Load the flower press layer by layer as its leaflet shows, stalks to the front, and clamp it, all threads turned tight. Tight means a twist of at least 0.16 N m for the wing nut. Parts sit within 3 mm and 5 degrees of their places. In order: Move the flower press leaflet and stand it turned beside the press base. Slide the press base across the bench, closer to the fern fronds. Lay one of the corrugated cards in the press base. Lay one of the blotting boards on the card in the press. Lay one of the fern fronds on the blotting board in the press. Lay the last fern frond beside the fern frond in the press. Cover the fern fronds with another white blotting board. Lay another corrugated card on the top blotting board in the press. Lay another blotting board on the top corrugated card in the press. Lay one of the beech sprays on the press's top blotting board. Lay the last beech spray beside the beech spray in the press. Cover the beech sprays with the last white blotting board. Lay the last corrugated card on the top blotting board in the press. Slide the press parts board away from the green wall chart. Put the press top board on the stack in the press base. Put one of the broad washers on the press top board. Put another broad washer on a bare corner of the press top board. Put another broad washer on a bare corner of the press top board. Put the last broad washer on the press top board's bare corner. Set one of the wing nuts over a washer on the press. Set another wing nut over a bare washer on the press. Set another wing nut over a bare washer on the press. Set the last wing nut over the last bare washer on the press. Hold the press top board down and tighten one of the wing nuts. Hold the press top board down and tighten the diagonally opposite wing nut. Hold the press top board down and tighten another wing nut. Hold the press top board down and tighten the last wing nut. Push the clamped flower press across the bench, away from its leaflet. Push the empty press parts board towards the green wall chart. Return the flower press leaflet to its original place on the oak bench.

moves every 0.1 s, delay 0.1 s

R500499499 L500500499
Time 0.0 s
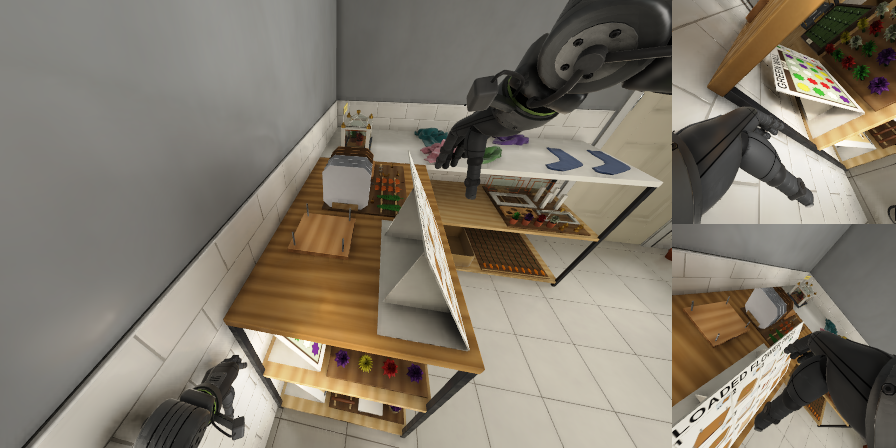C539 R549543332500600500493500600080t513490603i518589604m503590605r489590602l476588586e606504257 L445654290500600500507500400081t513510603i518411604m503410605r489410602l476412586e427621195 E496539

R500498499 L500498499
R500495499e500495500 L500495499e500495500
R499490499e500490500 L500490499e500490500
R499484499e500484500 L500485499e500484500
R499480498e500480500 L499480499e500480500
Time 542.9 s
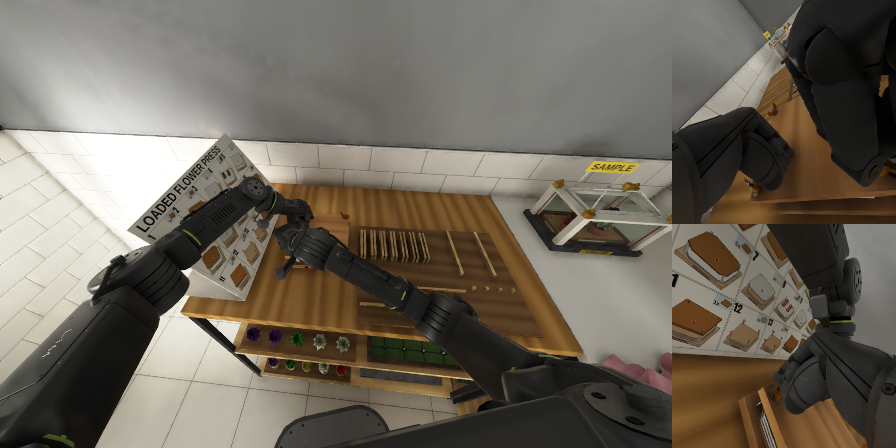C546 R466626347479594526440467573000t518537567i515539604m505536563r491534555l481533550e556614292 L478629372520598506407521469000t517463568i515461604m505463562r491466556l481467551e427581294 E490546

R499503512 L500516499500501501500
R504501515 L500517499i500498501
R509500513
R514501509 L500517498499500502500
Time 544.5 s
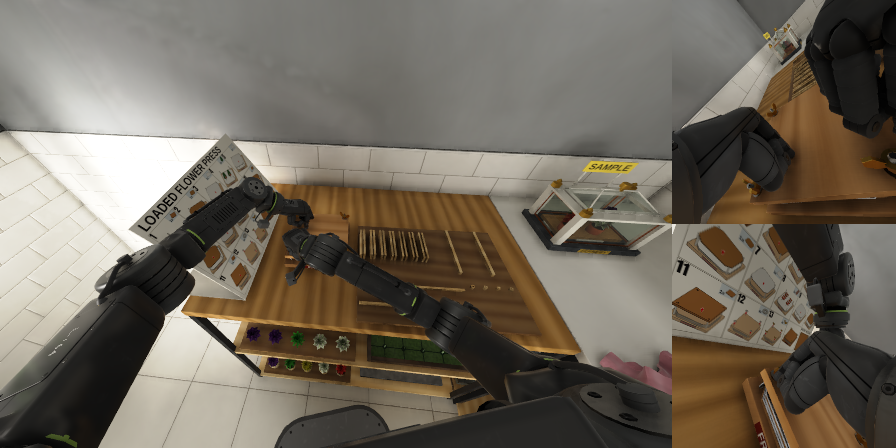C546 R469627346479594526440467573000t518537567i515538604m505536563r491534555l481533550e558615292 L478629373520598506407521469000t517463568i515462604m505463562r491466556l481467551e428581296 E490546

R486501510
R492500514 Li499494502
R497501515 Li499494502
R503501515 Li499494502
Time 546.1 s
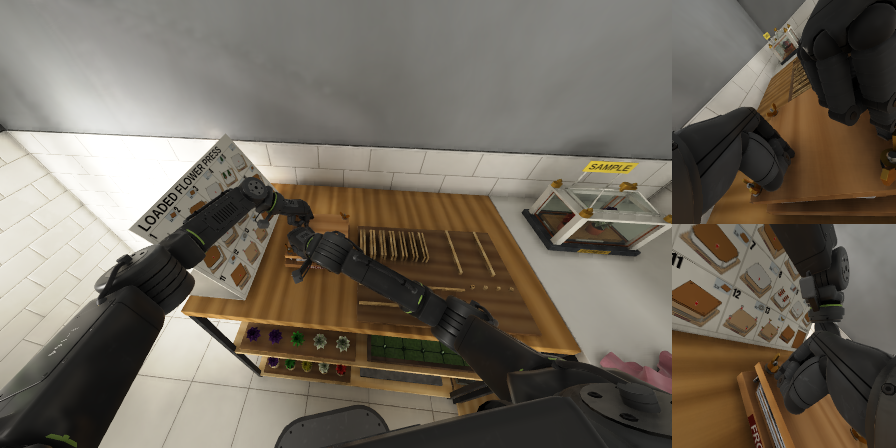C546 R473627346479594526440467573000t518537567i514542605m505536563r491534555l481533550e562615292 L478629373520598506407521469000t517463568i515462604m505463562r491466556l481467551e428581296 E490546

R481501500i500497499 Li499492502
R482501504 Li499491502
R484501509
R489501513 Li498490502
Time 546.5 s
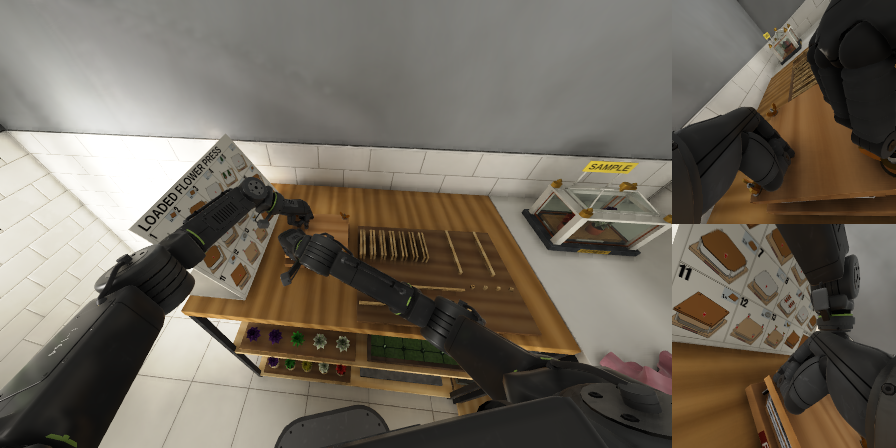C546 R466627346479594525440467573000t518537567i515537603m505536563r491534555l481533550e556615293 L478629373520598506407521469000t517463568i515461604m505463562r491466556l481467551e428581296 E490546

R495501515 Li498490502
R501501514 Li498489502
R505501513i499503501 Li498489502
R509501510i499504501 Li498488502
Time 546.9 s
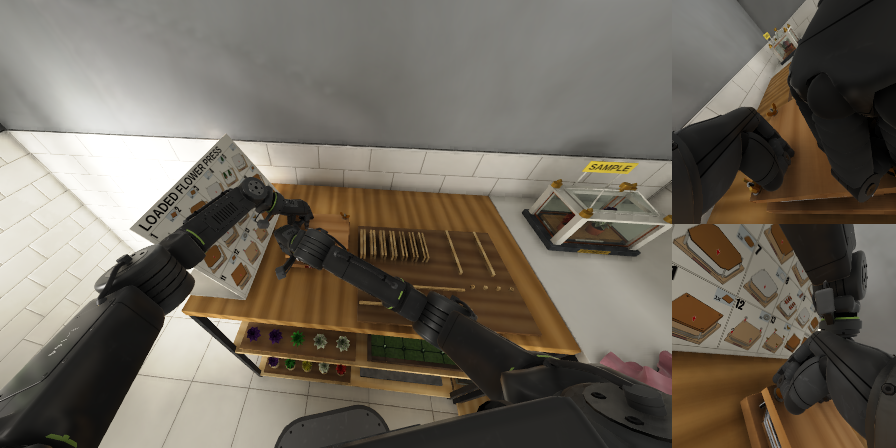C546 R465627351479594526440467573000t518537567i515536603m505536563r491534555l481533550e555614295 L478629373520598506407521469000t517463568i514460604m505463562r491466556l481467551e428581296 E490546

R510501507i499504501 Li498488502
Li498488502
R505501503i499504501 Li498488502
Ri499504501 Li498488502
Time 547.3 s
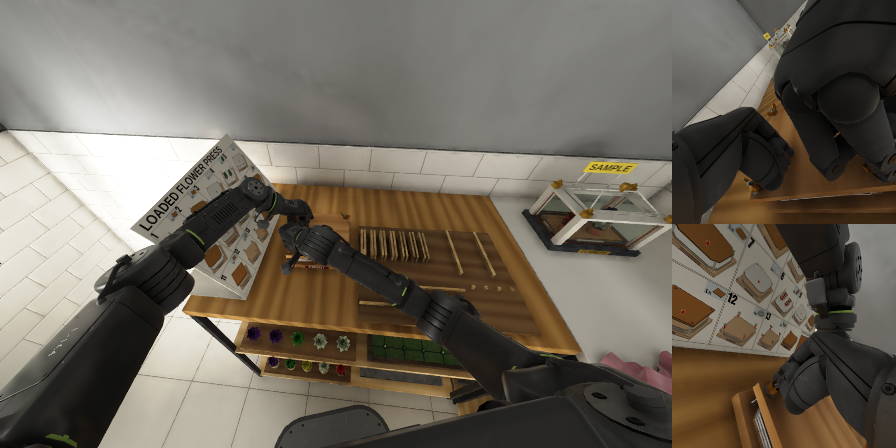C546 R467627352479594526440467573000t518537567i515538604m505536563r491534555l481533550e557613295 L478629373520598506407521469000t517463568i514459605m505463562r491466556l481467551e429581296 E490546

Li498487502
Ri499504501
Ri499504501
R504501502i499505501 Li498488502
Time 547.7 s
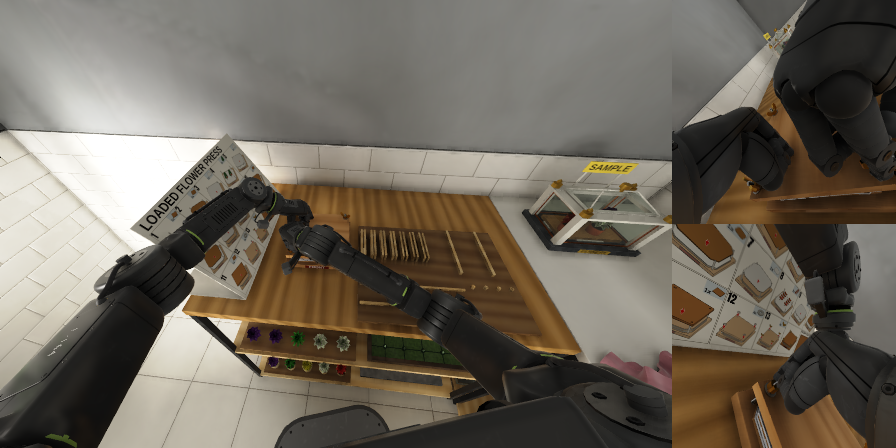C546 R467627352479594526440467573000t518537567i515539604m505536563r491534555l481533550e557613295 L478629373520598506407521469000t517463568i514458605m505463562r491466556l481467551e429581296 E490546

R509501503 Li498488502
R514501503 Li498488502
R518501501i499505501 Li498488502
R518501497 Li498488502
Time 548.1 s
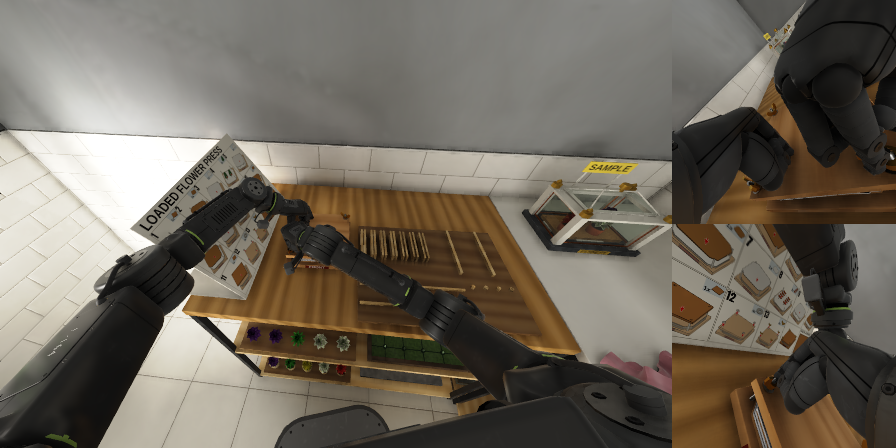C546 R470627352479594526440467573000t518537567i514542605m505536563r491534555l481533550e560613294 L478629373520598506407521469000t517463568i514458605m505463562r491466556l481467551e429581296 E490546

R515502493 Li498488502
R510502489i499500500
R504502488i500499500
R497501488i500498499
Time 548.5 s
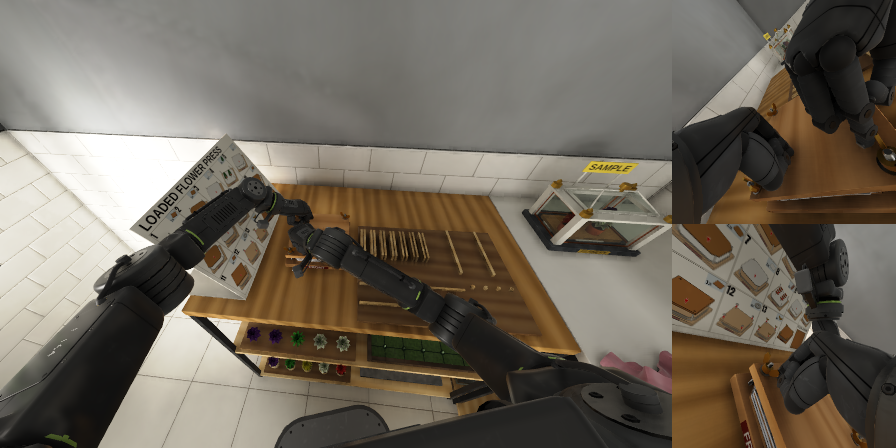C546 R474627349479594526440467573000t518537567i513546606m505536563r491534555l481533550e564615292 L478629373520598506407521469000t517463568i514459605m505463562r491466556l481467551e428581296 E490546

R491502491i500497499e494501499 Li498487502
R486502493i500496499 Li498487502
R484501497i501495499 Li498487502
R482501501 Li498487502
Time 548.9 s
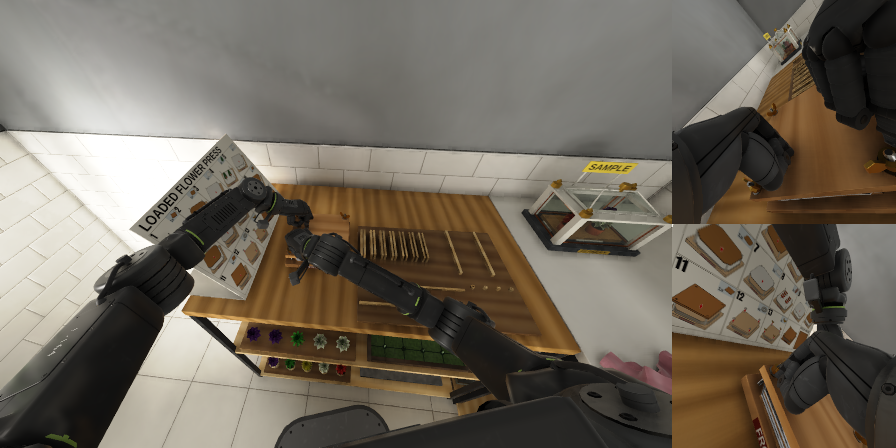C546 R471628346480594526440467573000t518537567i514544606m505536563r491534555l481533550e561615292 L478630373520598506407521469000t517463568i514459605m505463562r491466556l481467551e428581296 E490546

R482501506i501496499 Li498487502
R485501510i500499500 Li498487502
R491500513
R497501515
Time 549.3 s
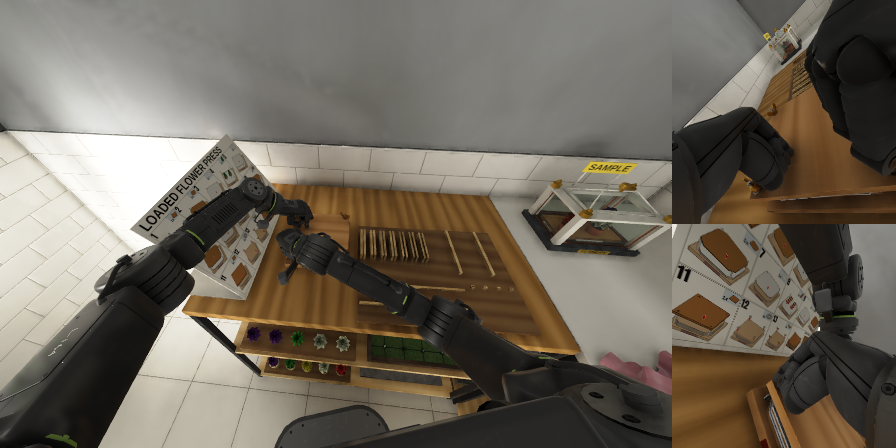C546 R465628347480594526440467573000t518537567i515536603m505536563r491534555l481533550e556614293 L478630373520598506407521469000t517463568i514458605m505463562r491466556l481467551e429581296 E490546

R503501515
R508501514 Li498488502
R513501511i499504502 Li498488502
R517501508i499505502 Li498488502
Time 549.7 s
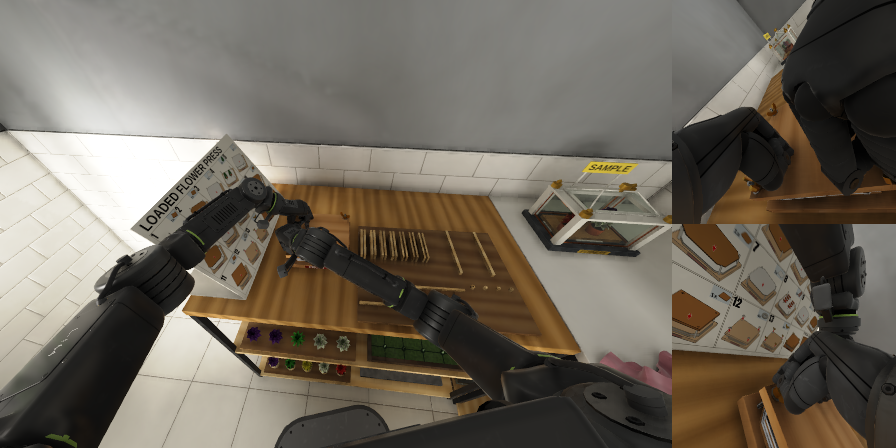C546 R466628352479594526440467573000t518537567i515536603m505536563r491534555l481533550e557613295 L478630373520598506407521469000t517463568i514458605m505463562r491466556l481467551e429581296 E490546

R519501503i499506502 Li498488502
R520502500
R518502495
R514502491
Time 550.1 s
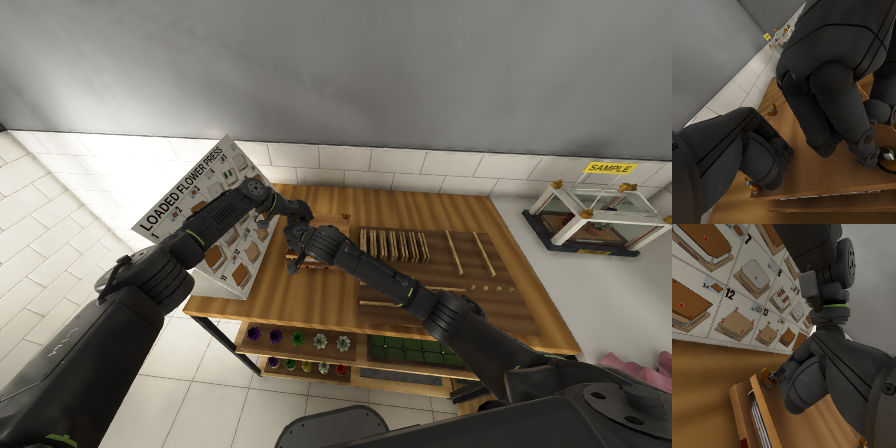C546 R472628352479594526440467573000t518537567i514545606m505536563r491534555l481533550e562614294 L478630373521598506407521469000t517463568i514458605m505463562r491466556l481467551e429581296 E490546

R508502489i500498500 Li498488502
R502502488 Li498488502
R496501489 Li498488502
R490501490i500495499
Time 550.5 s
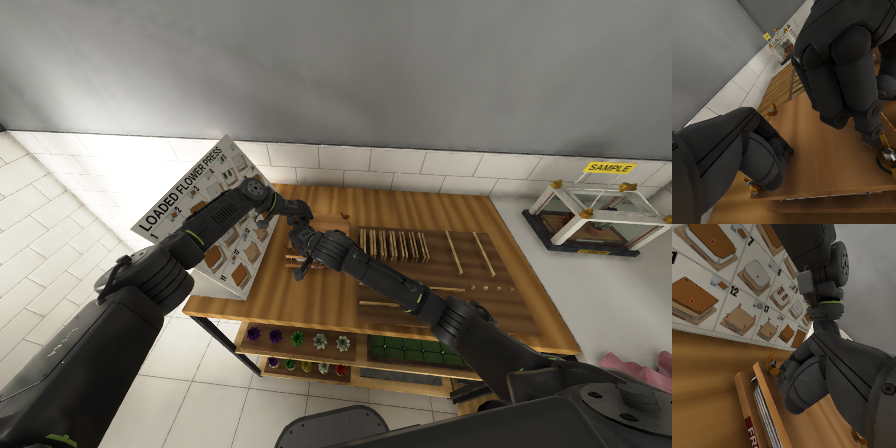C546 R474628348480594526440467573000t518537567i513547606m505536563r491534555l481533550e563615291 L478630373520598506407521469000t517463568i514458605m505463562r491466556l481467551e428581296 E490546

R485501494i501494498
R483501498i501494498
R482501502i501493498 Li498487502
R483501507 Li498487502
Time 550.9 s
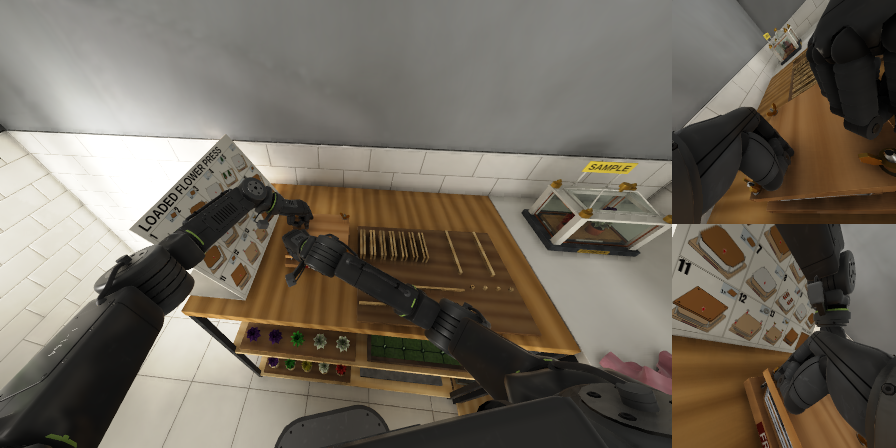C546 R469628346479594526440467573000t518537567i515538604m505536563r491534555l481533550e558616291 L478630373520598506407521469000t517463568i514459605m505463562r491466556l481467551e428581296 E490546

R487501510i500498499 Li498487502
R493501512
R498501512i500501501 Li498488502
R502501510i499505502 Li498488502
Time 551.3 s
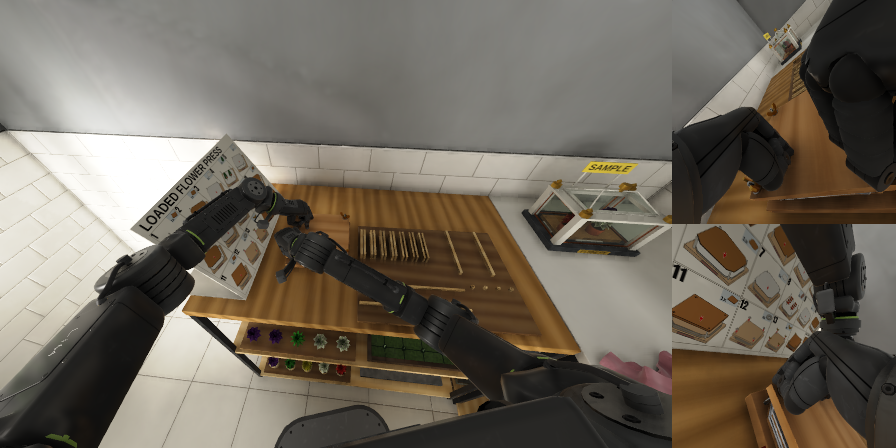C546 R465628348480594526440467573000t518537567i516533602m505536563r491534555l481533550e555615293 L478630373520598506407521469000t517463568i514458605m505463562r491466556l481467551e429581296 E490546

R503501508 Li498488502
Ri499505502 Li498488502
Ri499505502 Li498488502
Ri499505502 Li498488502
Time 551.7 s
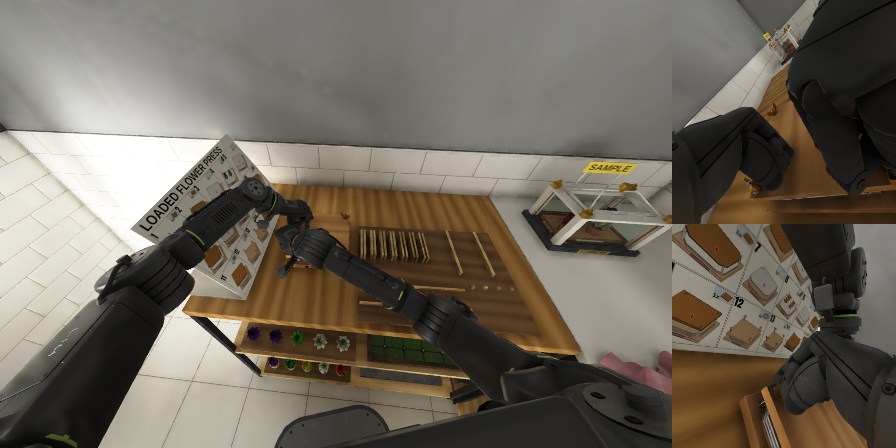C546 R465628350479594526440467573000t518537567i515537603m505536563r491534555l481533550e555614294 L478630373520598506407521469000t517463568i514458605m505463562r491466556l481467551e429581296 E490546

Li498488502
Ri499505502 Li498488502
Li498488502
Ri499505502 Li498488502
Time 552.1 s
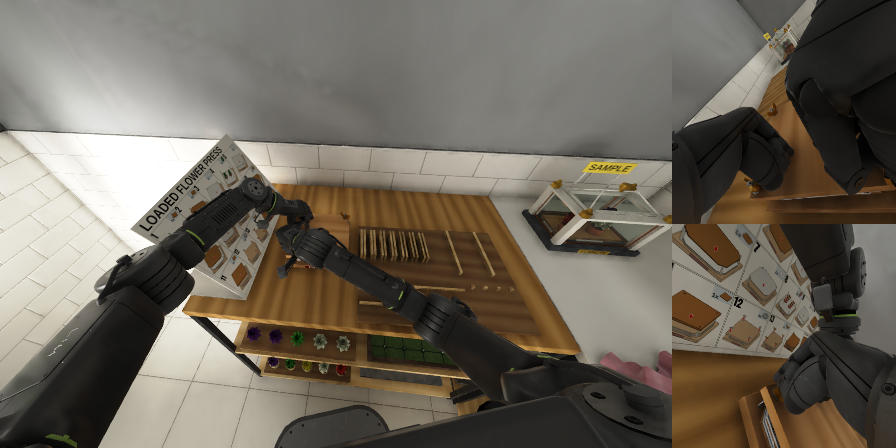C546 R465628350479594526440467573000t518537567i515539604m505536563r491534555l481533550e555614294 L478630373520598506407521469000t517463568i514458605m505463562r491466556l481467551e429581296 E490546

R502502503 Li498488502
R504502505 Li498488502
R506502506e505497504 Li498488502
R507502507i499504501
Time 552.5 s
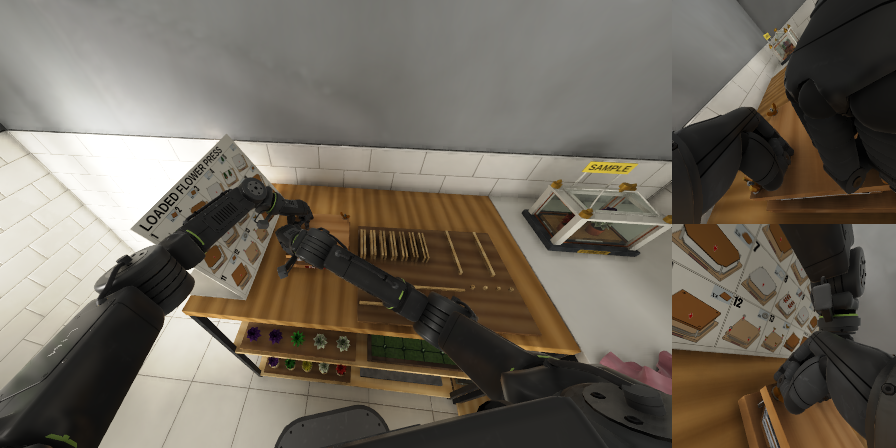C546 R466628351479594526440467573000t518537567i514541605m505536563r491534555l481533550e556614294 L478630373520598507407521469000t517463568i514458605m505463562r491466556l481467551e429581296 E490546

R508501508
R509502509i499504501
R510502509i498506502
R511502509
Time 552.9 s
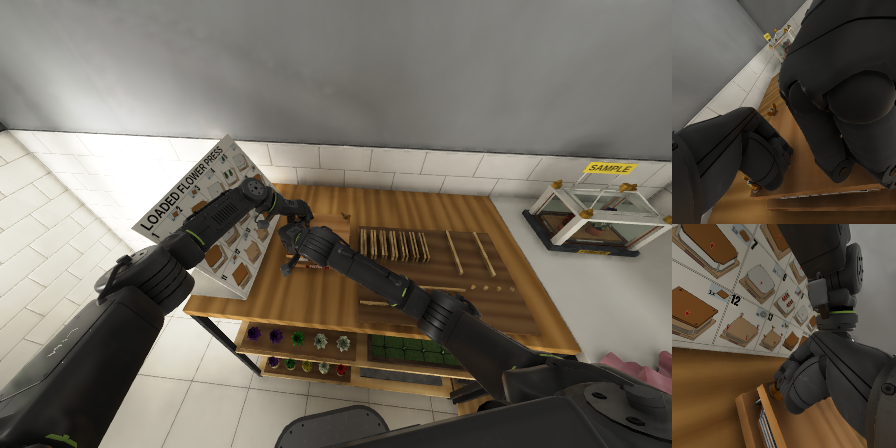C546 R467628352479594526440467573000t518537567i515541604m505536563r491534555l481533550e558613295 L478630373521598507407522469000t517463568i514456606m505463562r491466556l481467551e429581296 E490546

R512502508
R512502508i499503501 Li499491501
Ri499501500 Li499492501
R510502509i499501500
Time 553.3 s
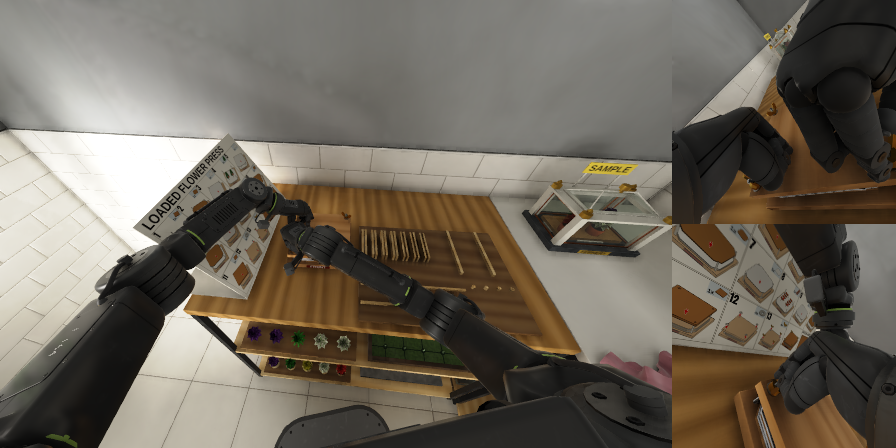C546 R469628352479594525440467572000t518537567i515543606m505536563r491534555l481533550e560613295 L479630373521598507407522469000t517463568i514455606m505463562r491466556l481467551e430581297 E490546

Li499493501
Ri499497499 Li499493501
Li499494501
Ri499496499 Li499494501
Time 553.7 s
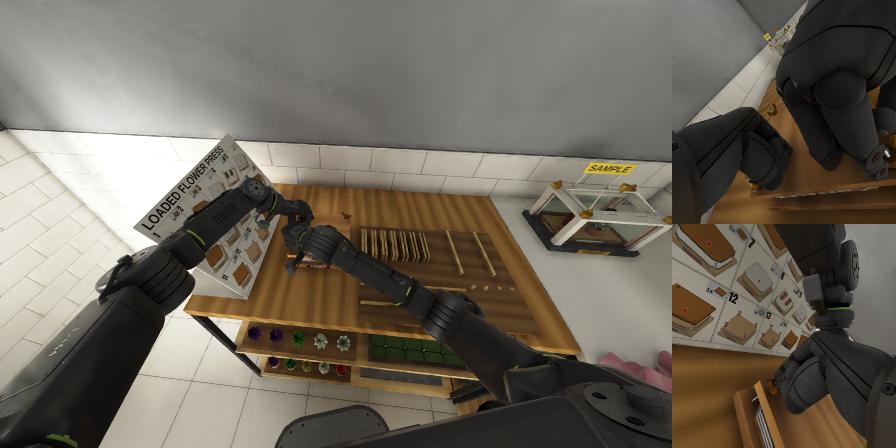C546 R469628352479594525440467572000t518537567i514542605m505536563r491534555l481533550e560613295 L479630373521598507407522469000t517463568i514456606m505463562r491466556l481467551e430581297 E490546

R509502508i499499500
R509502509
R509502510 Li499495501
Ri499500499
hold
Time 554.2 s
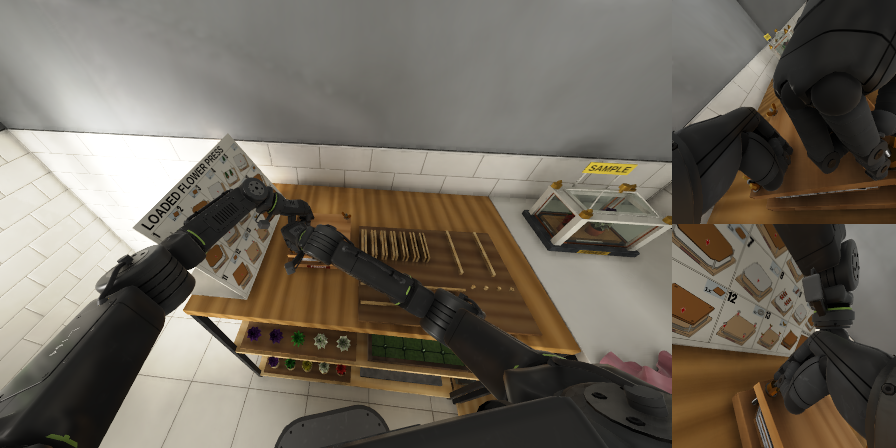C546 R469628353479594525440467572000t518537567i515540604m505536563r491534555l481533550e560613296 L479630373521598507407522469000t517463568i514455606m505463562r491466556l481467551e430581297 E490546

Li500496500
hold
Li500497500
R508502507 Li500497500
R506502505i499503501 L502516500i500497500
R503500504 L502515500i500498500
R500496502 L501513500
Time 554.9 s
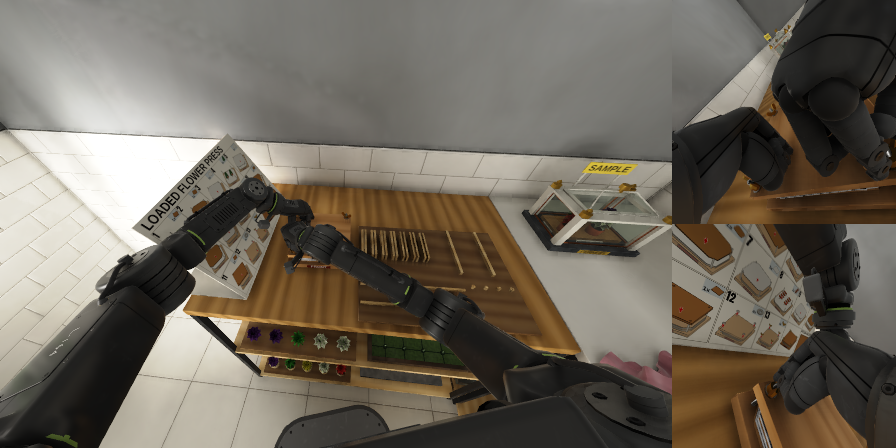C546 R468628353479594525440467573000t518537567i515539604m505536563r491534555l481533550e559613295 L479630373521598507407522469000t517463568i514457605m505463562r491466556l481467551e430581296 E490546

R502489499500500499500i498503501 L501507499i500497500
R510482494499497499500 L501498499
R524479485498494499500 L501485495502501502500e484491499
R543479474497489500500i499500500 L503469489506504503500
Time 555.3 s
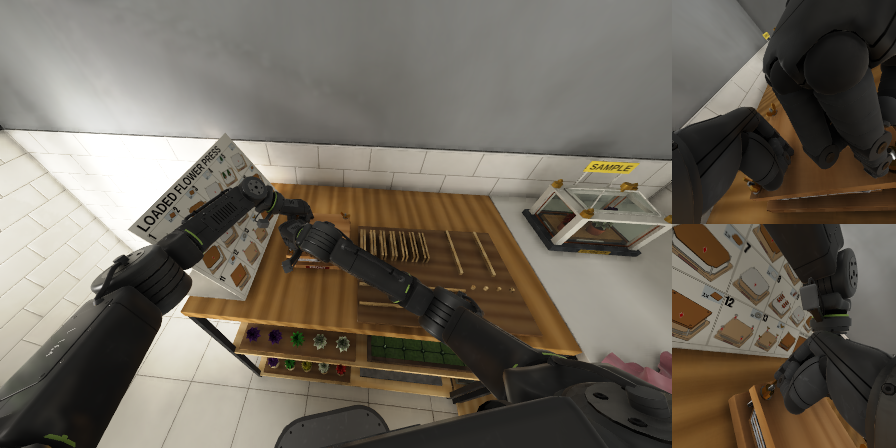C546 R471623349479595524438469571000t518537567i514542605m505536563r491534555l481533550e561611294 L478628371519598506407520469000t517463568i514458605m505463562r491466556l481467551e426580294 E490546

R556482463497485500500i500499500 L506454479512508505500i500499500
R564485456496483499500i500498499 L508447468518512507500i500501500
R568487455495482499500 L509448461522513508500i500501500
R569489455494481499500i500499500 L508454458524512507500
